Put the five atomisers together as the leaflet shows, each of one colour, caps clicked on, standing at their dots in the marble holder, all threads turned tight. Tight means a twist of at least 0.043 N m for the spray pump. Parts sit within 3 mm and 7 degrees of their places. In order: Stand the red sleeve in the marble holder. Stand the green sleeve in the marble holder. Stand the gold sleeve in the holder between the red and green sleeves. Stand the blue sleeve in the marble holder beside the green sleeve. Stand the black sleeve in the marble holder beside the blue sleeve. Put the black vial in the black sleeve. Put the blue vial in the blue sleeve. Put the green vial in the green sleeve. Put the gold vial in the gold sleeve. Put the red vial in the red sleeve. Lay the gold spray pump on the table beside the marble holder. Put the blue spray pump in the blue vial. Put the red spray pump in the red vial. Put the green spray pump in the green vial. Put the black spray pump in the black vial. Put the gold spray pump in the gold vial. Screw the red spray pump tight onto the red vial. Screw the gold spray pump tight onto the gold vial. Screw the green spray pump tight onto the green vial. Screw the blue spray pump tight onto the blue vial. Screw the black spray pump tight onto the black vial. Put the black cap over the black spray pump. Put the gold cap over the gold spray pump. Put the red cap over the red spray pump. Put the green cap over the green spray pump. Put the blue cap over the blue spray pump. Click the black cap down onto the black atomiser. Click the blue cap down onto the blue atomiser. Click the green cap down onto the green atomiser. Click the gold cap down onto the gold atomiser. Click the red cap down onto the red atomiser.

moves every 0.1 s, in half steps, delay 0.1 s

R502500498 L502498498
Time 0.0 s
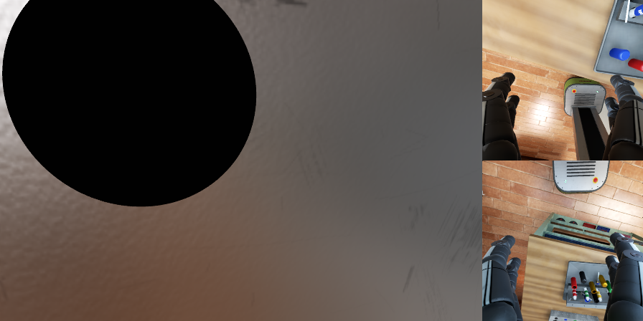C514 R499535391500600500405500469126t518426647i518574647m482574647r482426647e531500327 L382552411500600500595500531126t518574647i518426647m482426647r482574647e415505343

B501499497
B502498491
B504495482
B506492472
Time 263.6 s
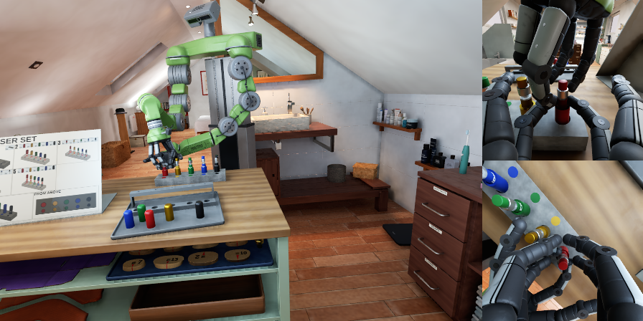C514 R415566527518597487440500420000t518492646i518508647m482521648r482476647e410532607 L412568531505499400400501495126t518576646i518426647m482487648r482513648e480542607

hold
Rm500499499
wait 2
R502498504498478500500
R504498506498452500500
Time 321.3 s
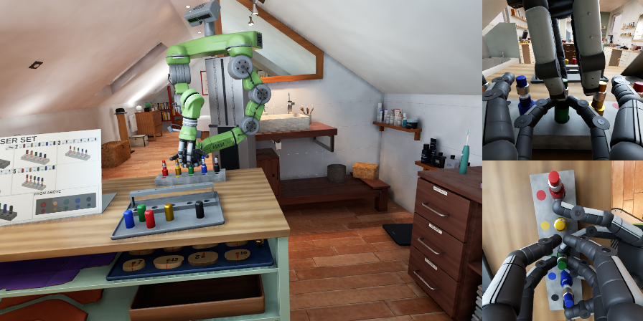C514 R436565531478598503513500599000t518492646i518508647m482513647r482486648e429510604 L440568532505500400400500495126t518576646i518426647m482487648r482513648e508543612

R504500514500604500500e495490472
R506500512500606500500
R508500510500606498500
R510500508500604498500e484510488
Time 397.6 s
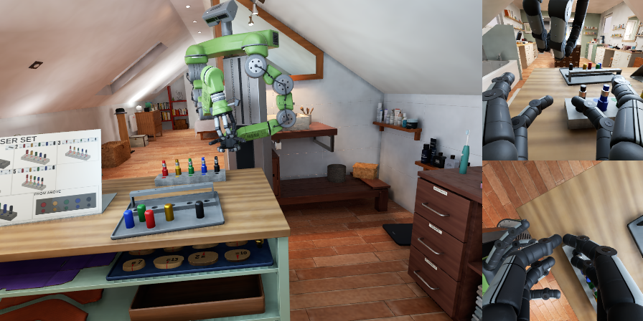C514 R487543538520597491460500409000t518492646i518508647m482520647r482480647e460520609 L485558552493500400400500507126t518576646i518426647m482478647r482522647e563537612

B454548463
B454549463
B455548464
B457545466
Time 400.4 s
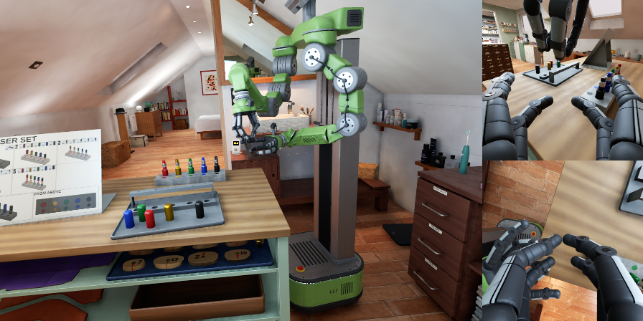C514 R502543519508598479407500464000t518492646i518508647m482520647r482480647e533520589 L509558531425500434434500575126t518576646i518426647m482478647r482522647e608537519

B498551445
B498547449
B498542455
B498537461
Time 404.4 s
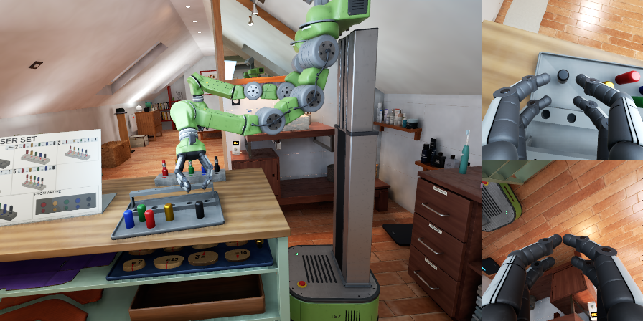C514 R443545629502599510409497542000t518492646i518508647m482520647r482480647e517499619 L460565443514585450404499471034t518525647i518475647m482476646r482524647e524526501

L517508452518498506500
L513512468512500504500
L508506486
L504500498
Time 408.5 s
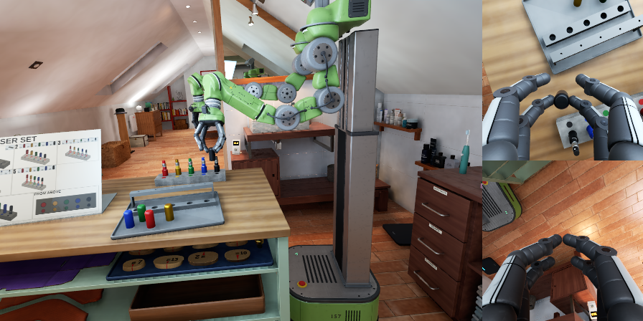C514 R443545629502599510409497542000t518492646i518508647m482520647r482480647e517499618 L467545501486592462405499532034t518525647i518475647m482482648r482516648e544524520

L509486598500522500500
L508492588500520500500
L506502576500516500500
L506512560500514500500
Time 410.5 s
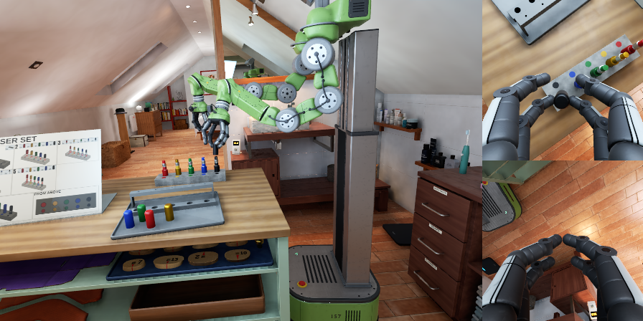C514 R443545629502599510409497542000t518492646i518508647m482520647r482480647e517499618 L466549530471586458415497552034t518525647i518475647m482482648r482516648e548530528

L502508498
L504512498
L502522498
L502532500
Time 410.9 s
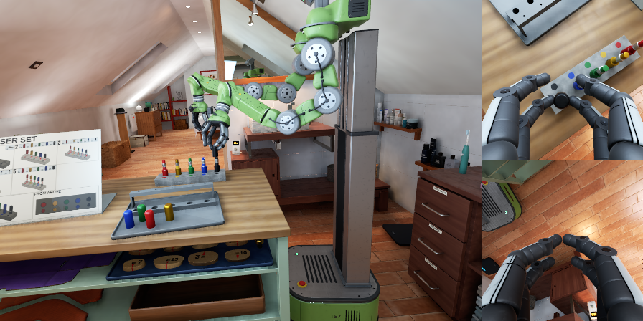C514 R443545629502599510409497542000t518492646i518508647m482520647r482480647e517499618 L466551529471586458415497552034t518525647i518475647m482482648r482516648e548531528

L502536500
L502532500
L502524500
L502512500
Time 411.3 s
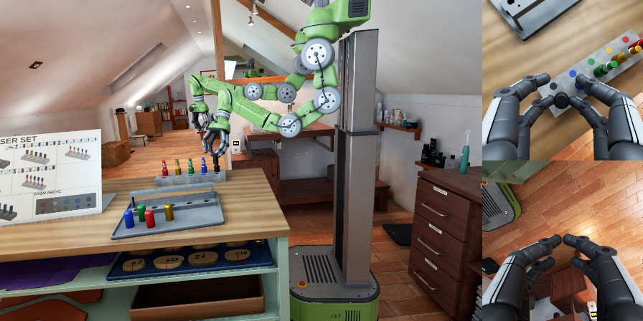C514 R443545629502599510409497542000t518492646i518508647m482520647r482480647e517499618 L466560529471586458415497552034t518525647i518475647m482482648r482516648e550535527

L502504500
hold
hold
hold
Lm500505499r500496499
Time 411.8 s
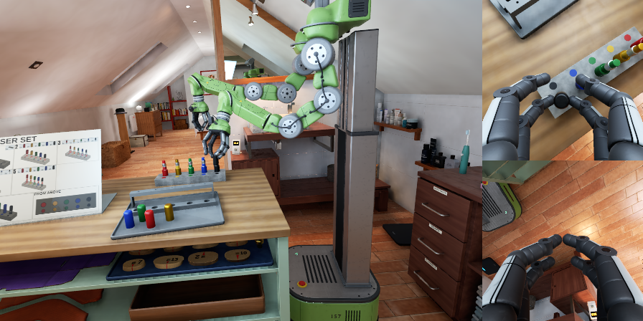C514 R443545629502599510409497542000t518492646i518508647m482520647r482480647e517499618 L466560530471586458415497552034t518525647i518475647m482482648r482516648e550535527

Lm500501500r500499500
Lt500501500i500499500m500499500r500501500
Lt500502500i500498500m500498500r500502500
Lt500503500i500497500m500498499r500502499
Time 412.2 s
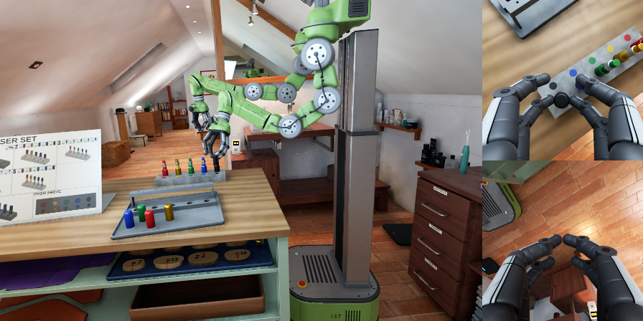C514 R443545629502599510409497542000t518492646i518508647m482520647r482480647e517499618 L466560530471586458415497552035t518526647i518475647m482480649r482518648e550535527

Lt500504500i500496500m500497500r500503500
Lm500495500r500505500
Lt500500499i500500499m500493499r500508500
Lt500497500i500502500m500495499r500507499
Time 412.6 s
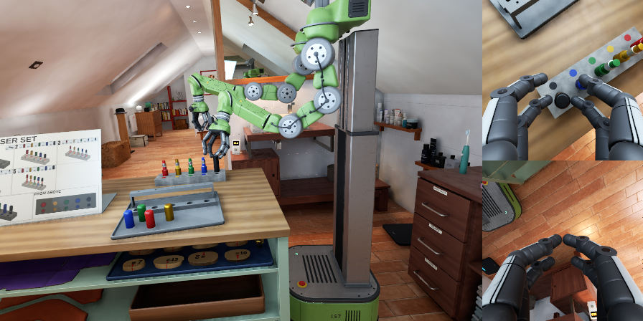C514 R443545629502599510409497542000t518492646i518508647m482520647r482480647e517499618 L466560530471586458415497552042t518529647i518471647m482475648r482523648e550535527

Lt500497500i500502500r500504499
L502486498m500500499
L502466498
L500454488500498500500
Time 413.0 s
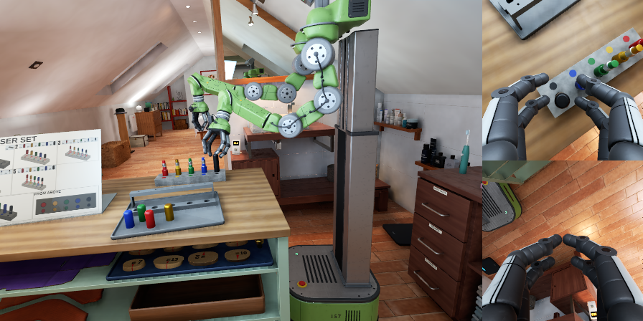C514 R443545629502599510409497542000t518492646i518508647m482520647r482480647e517499618 L466557529471586458415497552037t518526647i518473647m482474647r482527647e549534528

L493454466498494500500
L484464440494490500500
L478480417492488500500
L473494401492486500500
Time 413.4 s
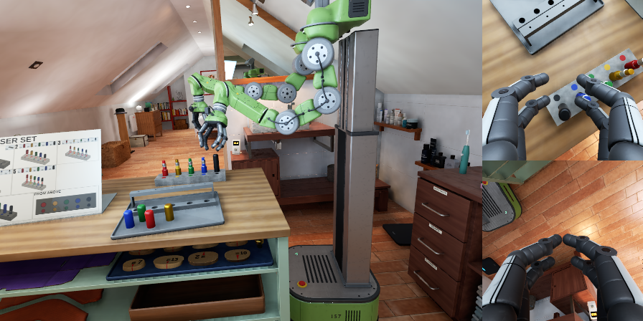C514 R443545629502599510409497542000t518492646i518508647m482520647r482480647e517499618 L463550520473585454412498548037t518526647i518473647m482474647r482527647e546531527

L471502391492482500500
L471506387490480502500
L469510385488482502500
L469512383488482502500
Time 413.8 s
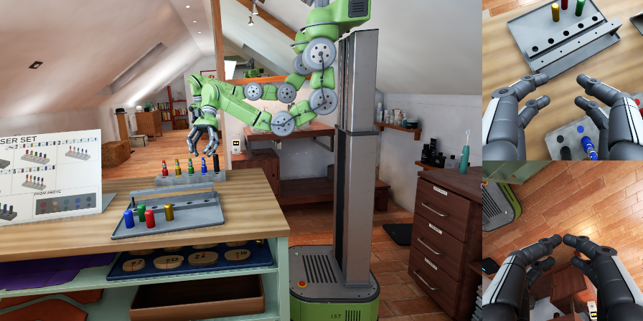C514 R443545629502599510409497542000t518492646i518508647m482520647r482480647e517499618 L456551493481581445406501534037t518526647i518473647m482474647r482527647e538532520

L469510383486480504500
L469510385486480504500
L469512387486482504500
L469512389486484504500
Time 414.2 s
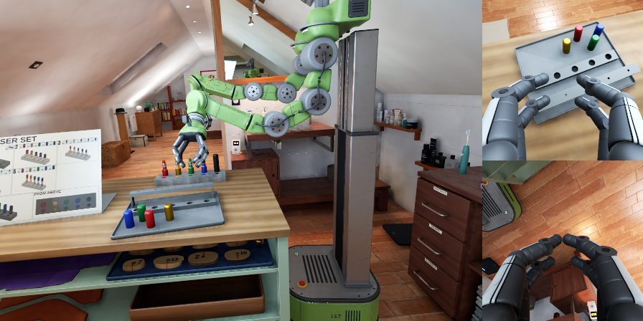C514 R443545629502599510409497542000t518492646i518508647m482520647r482480647e517499618 L449553470488576437402502521037t518526647i518473647m482474647r482527647e531531515

L471512395488486504500
L473514403488486504500
L476518413490488504500
L480522426492492504500
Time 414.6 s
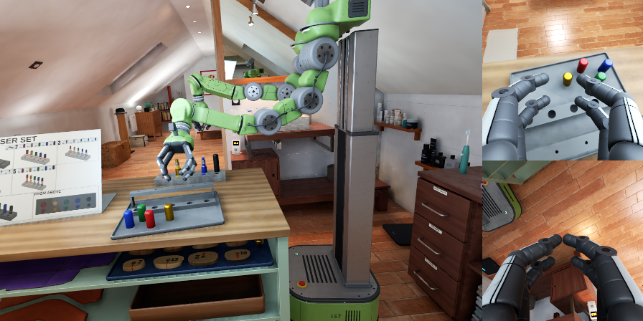C514 R443545629502599510409497542000t518492646i518508647m482520647r482480647e517500618 L443557447495571430400502509037t518526647i518473647m482474647r482527647e522527507

L484526438492494504500
L489532456494494504500
L493536476496496502500
L498530490
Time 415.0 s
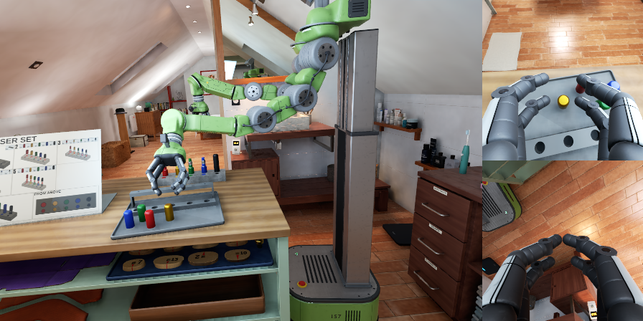C514 R443545629502599510409497542000t518492646i518508647m482520647r482480647e517500618 L440563435498568426400500503037t518526647i518473647m482474647r482527647e517523502

L500514498498500502500
hold
hold
hold
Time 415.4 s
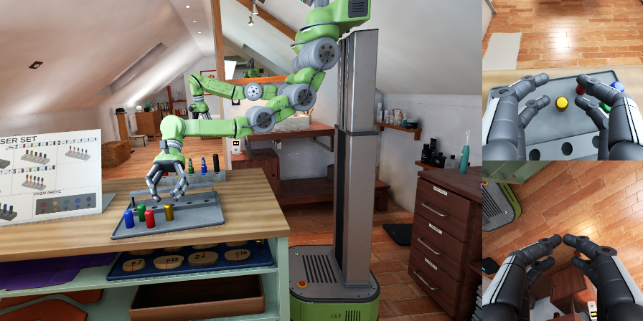C514 R443545629502599510409497542000t518492646i518508647m482520647r482480647e517499618 L439566434498567426400500503037t518526647i518473647m482474647r482527647e516524501

hold
hold
L502496504
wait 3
L504516500
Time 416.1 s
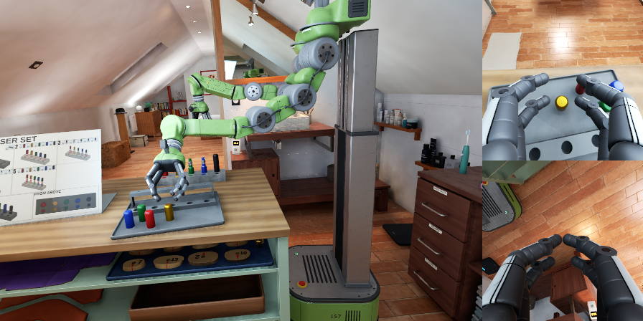C514 R443545629502599510409497542000t518492646i518508647m482520647r482480647e517499618 L439566434498567426400500503037t518526647i518473647m482474647r482527647e516524501

L504532498
L504534498
L502524500
L504512502
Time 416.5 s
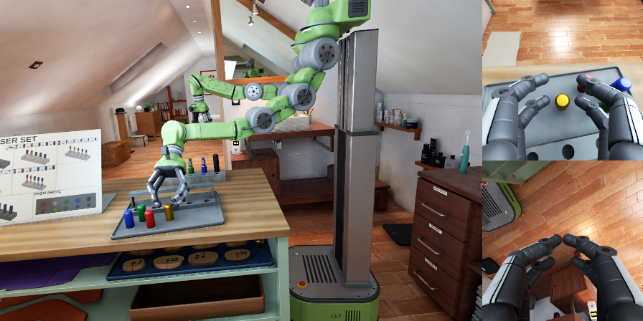C514 R443545629502599510409497542000t518492646i518508647m482520647r482480647e517499618 L439571434498567426400500503037t518526647i518473647m482474647r482527647e516524501

L504502502
hold
hold
Lm500508500r500492500
Lm500507501
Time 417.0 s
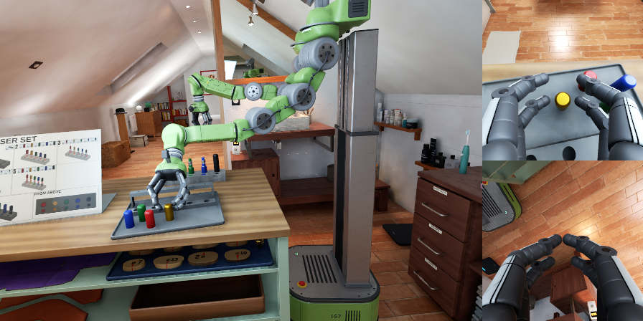C514 R443545629502599510409497542000t518492646i518508647m482520647r482480647e517499618 L439573434498567426400500503037t518526647i518473647m482474647r482527647e516525501

Lm500507500r500492500
Lm500508500r500492500
Lm500509499r500492499
Lm500509499r500491499
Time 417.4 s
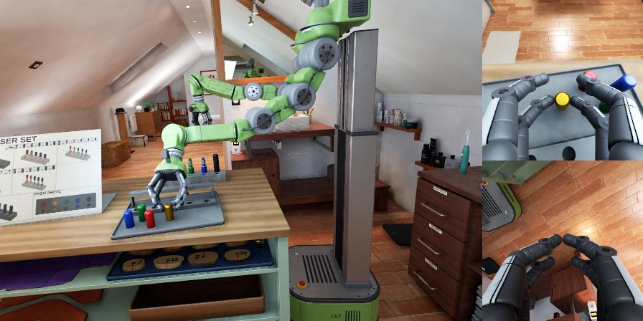C514 R443545629502599510409497542000t518492646i518508647m482520647r482480647e517499618 L439573434498567426400500503037t518526647i518473647m482482647r482518647e516525501

Lm500510498r500490498
Lm500509497r500490497
hold
hold
L502480502
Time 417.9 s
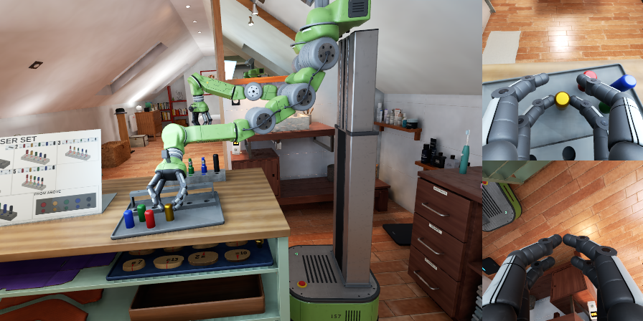C514 R443545629502599510409497542000t518492646i518508647m482520647r482480647e517499618 L439573434498567426400500503037t518526647i518473647m482482648r482517648e516525501

L502460504
L500446516500504500500
L499442532
L496446558500506500500
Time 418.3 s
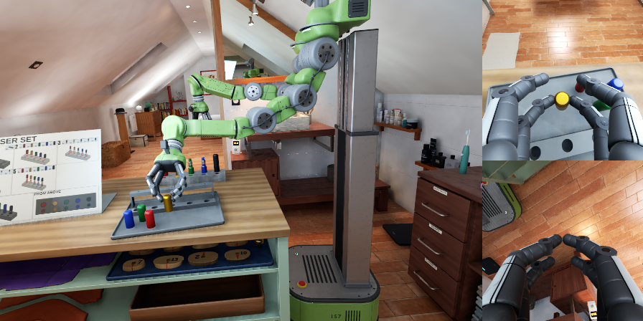C514 R443545629502599510409497542000t518492646i518508647m482520647r482480647e517499618 L439564437496567426400500505037t518526647i518473647m482482648r482517648e517524503

L490452580500508500500e503504534
L487460598500510498500e501504542
L485464610500512498500e499500546
L485468616500512500500e499496548
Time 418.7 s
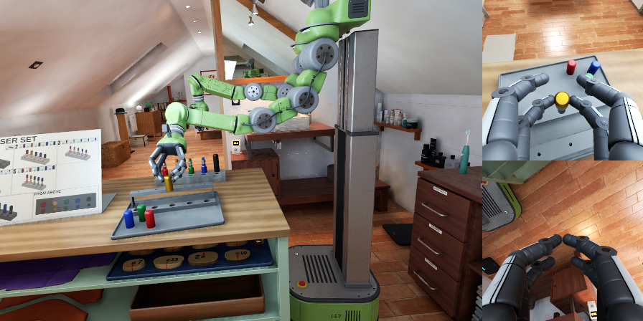C514 R443545629502599510409497542000t518492646i518508647m482520647r482480647e517499618 L436555457490567426401500513037t518526647i518473647m482482648r482517648e518525511

L485470618500512500500e495494548
L485470618500512500500
L485470618500514500500
L485470616500514500500
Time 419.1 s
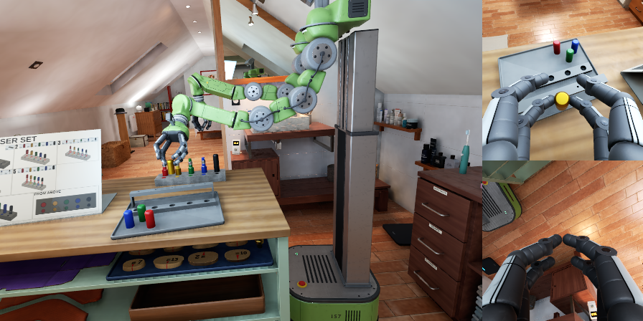C514 R443545629502599510409497542000t518492646i518508647m482520647r482480647e517500618 L432548483483567427403500523037t518526647i518473647m482482648r482517648e518524522

L485472614500512500500
L487474608500510500500
L489478600500510500500
L488484590500510500500
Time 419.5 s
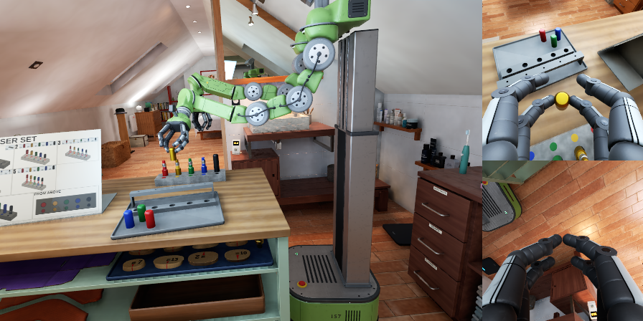C514 R443545629502599510409497542000t518492646i518508647m482520647r482480647e517500618 L428543507476566429405500531037t518526647i518473647m482482648r482517648e516520532

L490490580502508500500
L492502568502506500500
L493514554500506502500
L497524534
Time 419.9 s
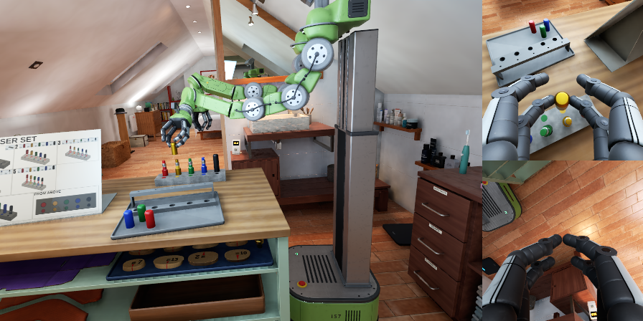C514 R443545629502599510409497542000t518492646i518508647m482520647r482480647e517500618 L426543522473566430407500536037t518526647i518473647m482482648r482517648e515516538

L500530516500502500500
L502518504
hold
L504500498
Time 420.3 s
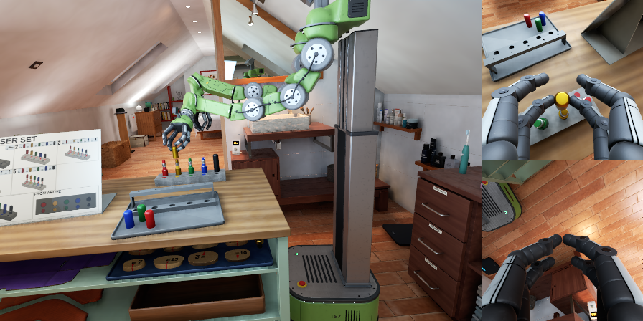C514 R443545629502599510409497542000t518492646i518508647m482520647r482480647e517500618 L426548525472566430407500537037t518526647i518473647m482482648r482517648e515517541

hold
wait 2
L502498498
L502498496
hold
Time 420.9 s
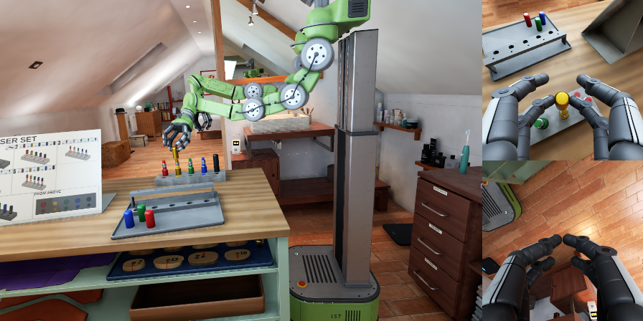C514 R443545629502599510409497542000t518492646i518508647m482520647r482480647e517500618 L426548525472566430407500537037t518526647i518473647m482482648r482517648e515517540

hold
hold
L502502514
L503504528
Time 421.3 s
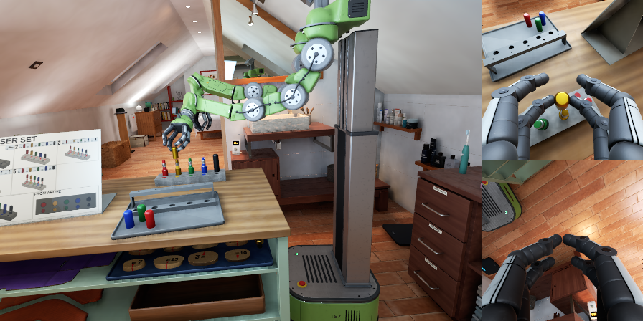C514 R443545629502599510409497542000t518492646i518508647m482520647r482480647e517500618 L426548526472566430407500537037t518526647i518473647m482482648r482517648e515517541

L503504520
L502506506
L502510500
L504514498
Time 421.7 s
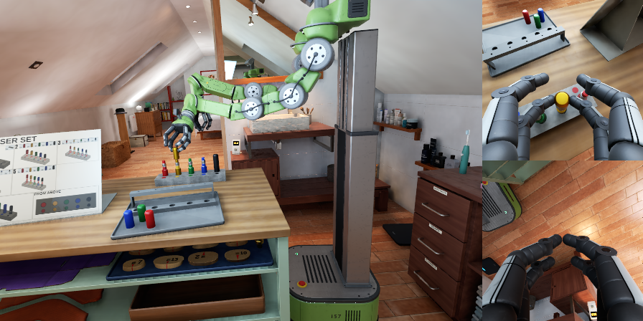C514 R443545629502599510409497542000t518492646i518508647m482520647r482480647e517500618 L425550529472566430407500537037t518526647i518473647m482482648r482517648e514516542

L504522498
L502530498
L500534500
L502534500
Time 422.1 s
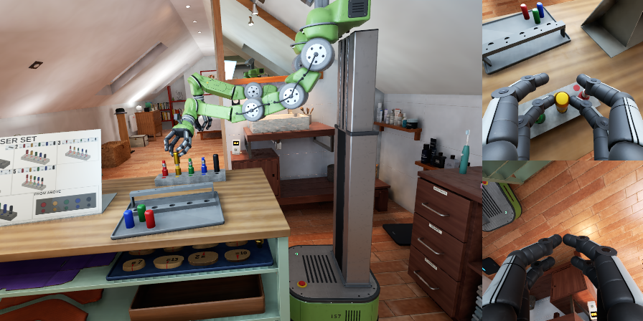C514 R443545629502599510409497542000t518492646i518508647m482520647r482480647e517500618 L425556528472566430407500537037t518526647i518473647m482482648r482517648e515518542

L502524500
L504512498
L502502498
hold
